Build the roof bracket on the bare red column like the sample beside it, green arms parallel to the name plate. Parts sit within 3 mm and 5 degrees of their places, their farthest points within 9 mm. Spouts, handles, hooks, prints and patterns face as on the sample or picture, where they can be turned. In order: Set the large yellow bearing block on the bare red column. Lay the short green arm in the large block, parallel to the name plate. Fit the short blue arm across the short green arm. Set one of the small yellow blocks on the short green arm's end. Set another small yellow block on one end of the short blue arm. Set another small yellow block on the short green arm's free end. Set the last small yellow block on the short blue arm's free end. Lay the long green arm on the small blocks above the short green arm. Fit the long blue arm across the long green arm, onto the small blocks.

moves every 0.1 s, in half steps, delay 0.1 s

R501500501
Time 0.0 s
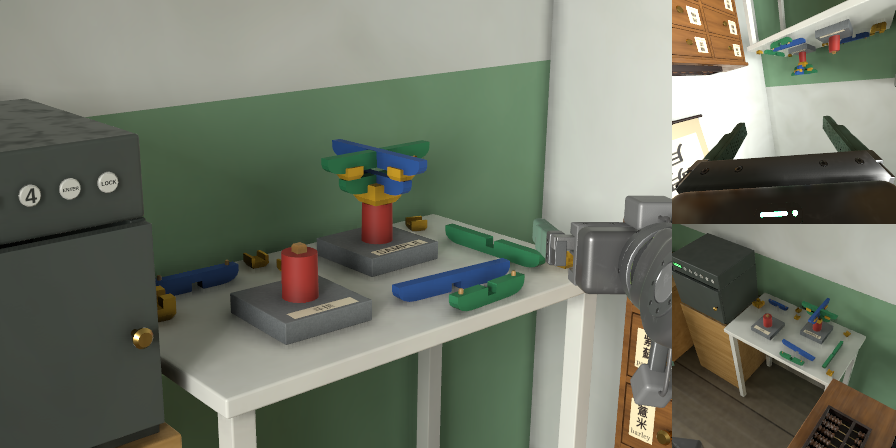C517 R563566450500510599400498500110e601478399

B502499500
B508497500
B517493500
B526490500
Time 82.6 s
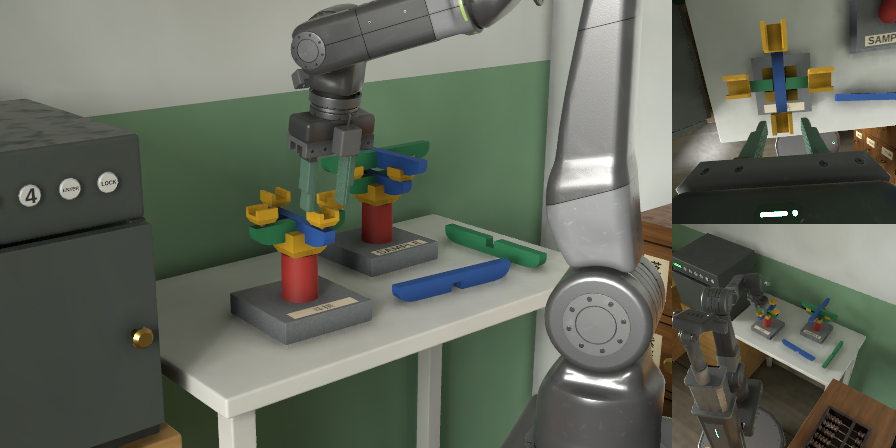C517 R502589567489599513581501558047e576498507

R534466537504500502500
R544488554504500502500
R555508566504500502500
R560524572506500503500
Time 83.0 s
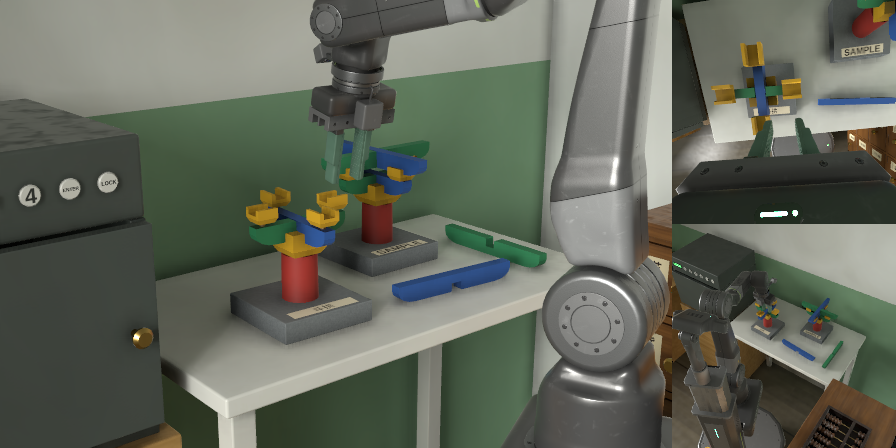C517 R511586578488598515581501559031e579497507

R564532574507500505500
R566536573507500505500
R566540570506500503500
R568540568507500502500
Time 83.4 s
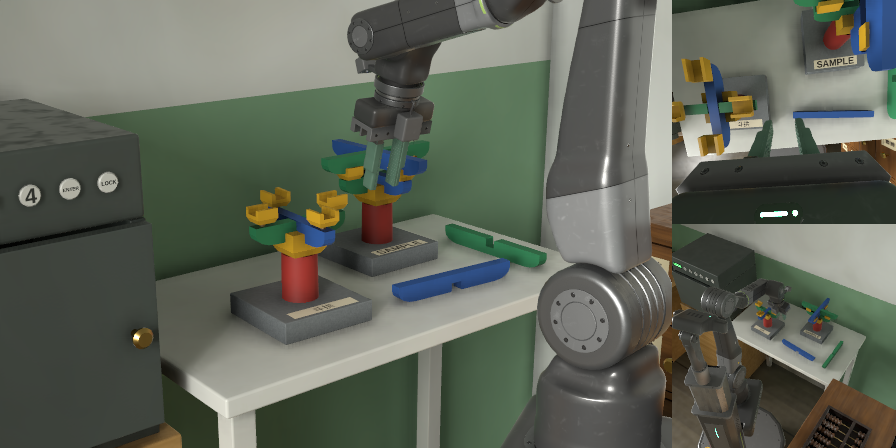C517 R525593594484597519581502559031e576498510

R568540568507500502500
R569540567506500503500
R570540568507500505500
R569538567508500503500
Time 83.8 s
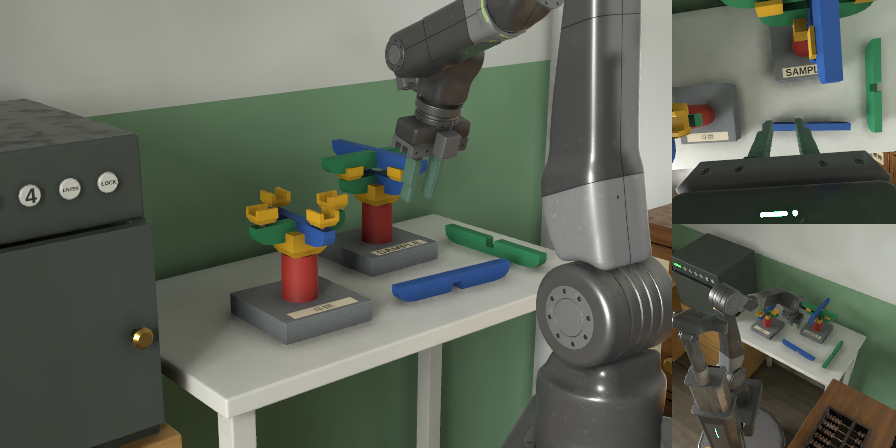C517 R540602609481596523581501559031e574499519

R570536566507500502500
R570536566506500503500
R570536566506500503500
R570536566506500503500
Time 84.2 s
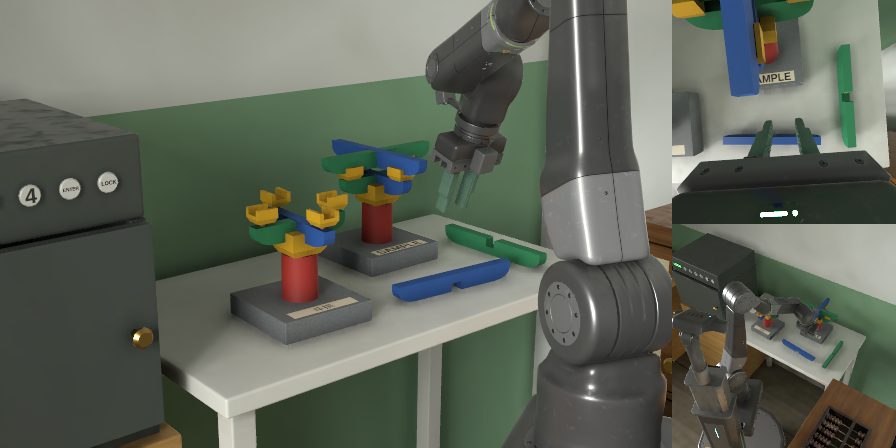C517 R555610624479594527580501560031e573501533

R570534566507500502500
R570534566504500502500
R565536563503500500500
R555536555
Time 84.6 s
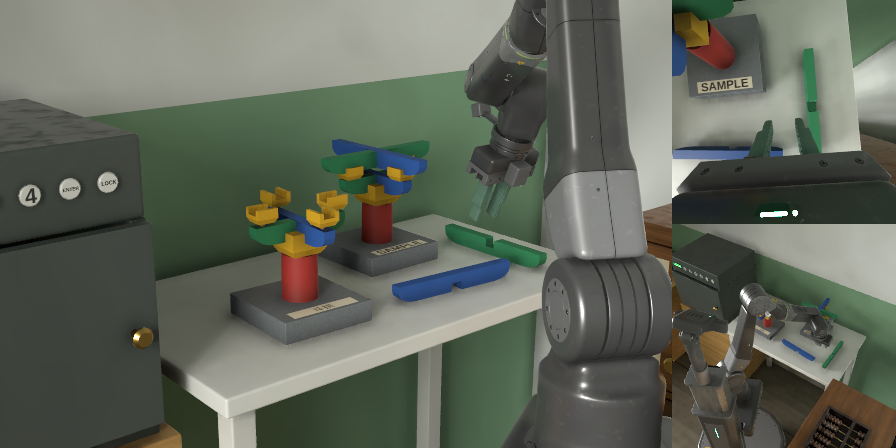C517 R570618639477593529580501560031e576507548

R542532543
R524526529
R510522517
hold
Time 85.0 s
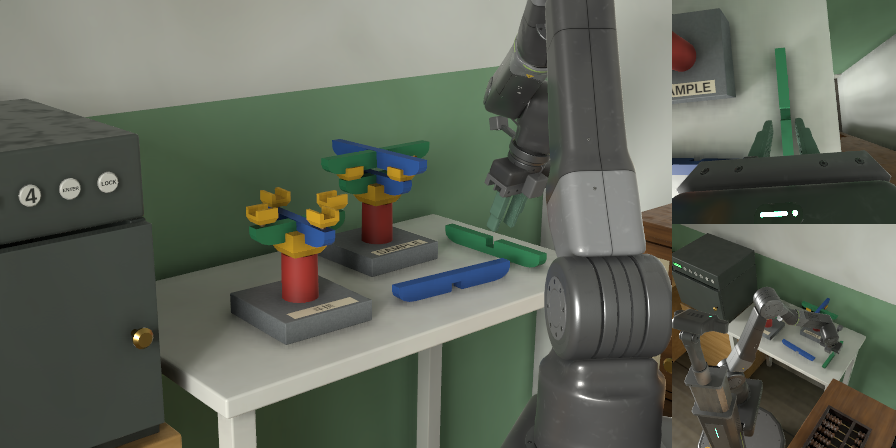C517 R577625646477593530580500560031e578511558

R500502500
hold
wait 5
R497498497
hold
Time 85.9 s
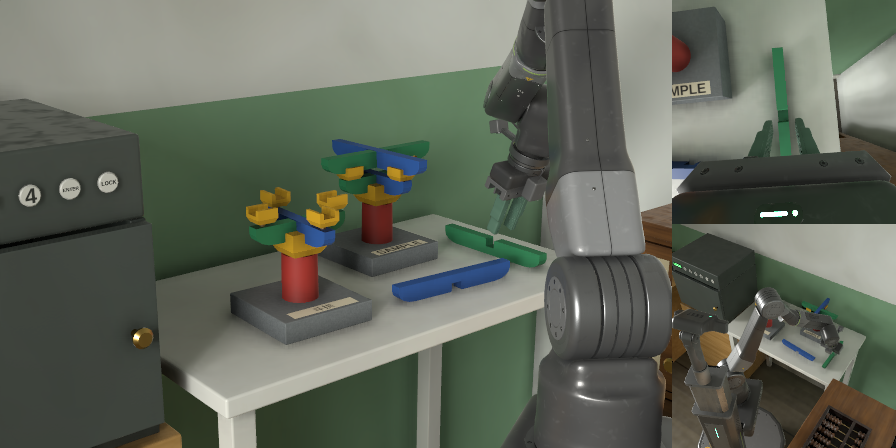C517 R577625647478593530580500560031e578511558

R500498497
hold
R500500500
R496510501
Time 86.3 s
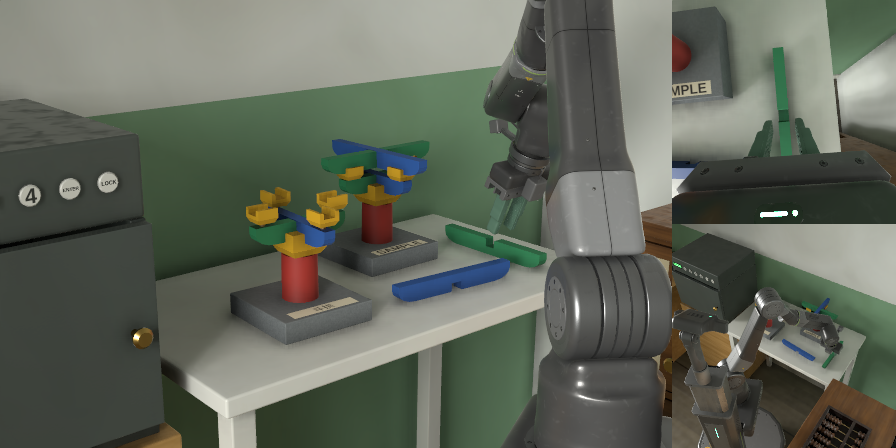C517 R577625646478593530580500560031e578511558

R493520504501500501500
R491532508
R491540511
R490536509
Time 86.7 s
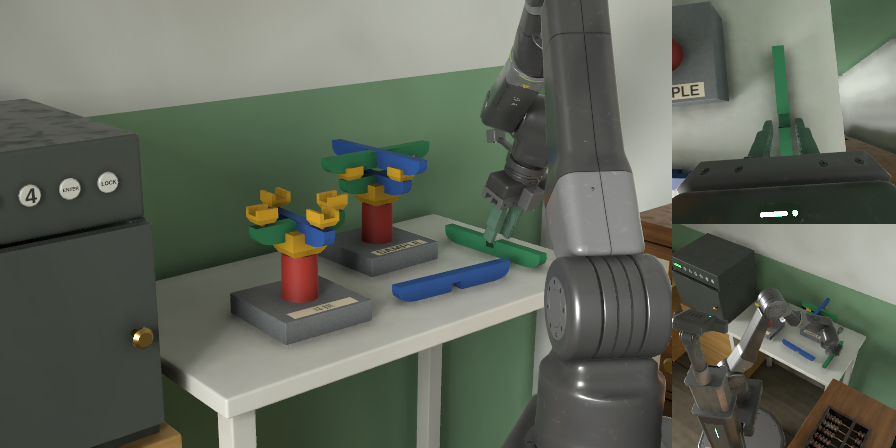C517 R575632648477593530580501560031e577514563

R493524507
R496510501
R499502499
hold
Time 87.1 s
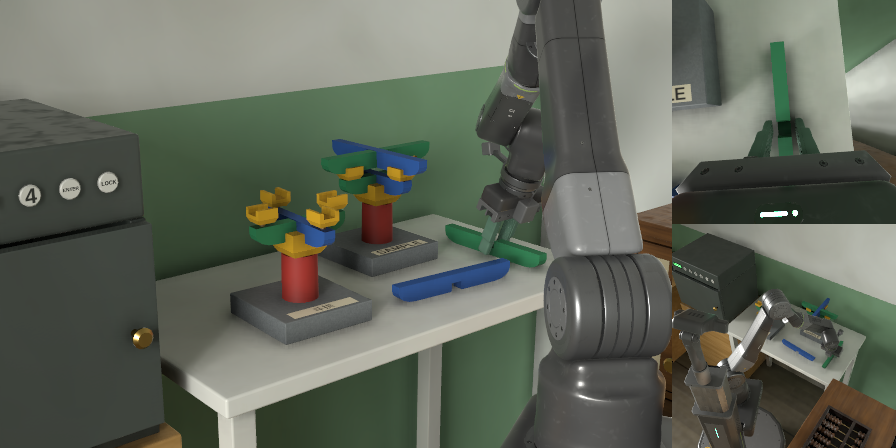C517 R574635649477592530580500560031e577516565

R501498499500500500469
hold
hold
R499500499
hold
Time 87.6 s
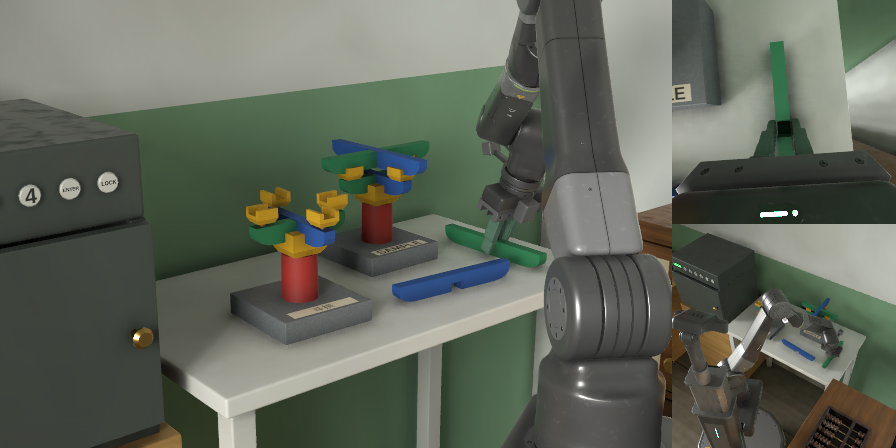C517 R574635650477593530580501560017e577516566

hold
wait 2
R499486499
R500470497
R502448496500498500500
